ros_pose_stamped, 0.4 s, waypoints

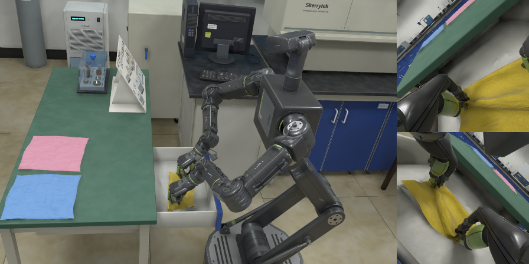R 392 -80 700, 3 1 -100, 97 23 3, 0, tips 16 36 125, 25 49 125, 8 52 126, -10 41 57, -22 41 52. L 444 77 704, 1 -1 -100, -100 -1 -1, 0, tips 10 -38 125, 22 -47 125, 6 -52 125, -10 -43 56, -22 -42 51. Base. Camera 626 1368 1918, -16 -82 -55, -99 13 9
right_pose: {position: {x: 0.3917, y: -0.0799, z: 0.7005}, orientation: {x: 0.620, y: 0.785, z: 0.012, w: 0.008}}
right_gripper: {position: 0.0000}
right_thumb: {thumb_x: 0.0155, thumb_y: 0.0362, thumb_z: 0.1253}
right_index: {index_x: 0.0252, index_y: 0.0487, index_z: 0.1252}
right_middle: {middle_x: 0.0078, middle_y: 0.0516, middle_z: 0.1263}
right_ring: {ring_x: -0.0097, ring_y: 0.0410, ring_z: 0.0572}
right_little: {little_x: -0.0216, little_y: 0.0406, little_z: 0.0519}
left_pose: {position: {x: 0.4436, y: 0.0765, z: 0.7040}, orientation: {x: -0.711, y: 0.703, z: -0.009, w: 0.001}}
left_gripper: {position: 0.0000}
left_thumb: {thumb_x: 0.0103, thumb_y: -0.0381, thumb_z: 0.1249}
left_index: {index_x: 0.0223, index_y: -0.0474, index_z: 0.1247}
left_middle: {middle_x: 0.0056, middle_y: -0.0516, middle_z: 0.1255}
left_ring: {ring_x: -0.0100, ring_y: -0.0432, ring_z: 0.0558}
left_little: {little_x: -0.0218, little_y: -0.0416, little_z: 0.0512}
base: {forward: 0.0000, left: 0.0000, turn_left: 0.000}

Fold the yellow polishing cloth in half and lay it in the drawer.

right_pose: {position: {x: 0.3980, y: -0.0840, z: 0.7167}, orientation: {x: 0.614, y: 0.789, z: 0.007, w: 0.000}}
right_thumb: {thumb_x: 0.0184, thumb_y: 0.0691, thumb_z: 0.1103}
right_index: {index_x: 0.0190, index_y: 0.0345, index_z: 0.1188}
right_middle: {middle_x: 0.0043, middle_y: 0.0355, middle_z: 0.1171}
right_ring: {ring_x: -0.0106, ring_y: 0.0415, ring_z: 0.0567}
right_little: {little_x: -0.0216, little_y: 0.0416, little_z: 0.0509}
left_pose: {position: {x: 0.4375, y: 0.0761, z: 0.7188}, orientation: {x: -0.688, y: 0.725, z: -0.008, w: 0.001}}
left_thumb: {thumb_x: 0.0185, thumb_y: -0.0707, thumb_z: 0.1099}
left_index: {index_x: 0.0189, index_y: -0.0331, index_z: 0.1179}
left_middle: {middle_x: 0.0049, middle_y: -0.0369, middle_z: 0.1170}
left_ring: {ring_x: -0.0102, ring_y: -0.0435, ring_z: 0.0556}
left_little: {little_x: -0.0212, little_y: -0.0408, little_z: 0.0518}
base: {forward: -0.0001, left: 0.0000, turn_left: 0.000}
